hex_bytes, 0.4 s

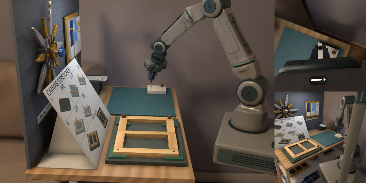R 85 507 1669, -19 88 43, 91 0 41, 14. Camera 1386, 1 33 94, 100 -2 0

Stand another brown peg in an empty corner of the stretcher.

63B6E04D98FF7A167FFF5
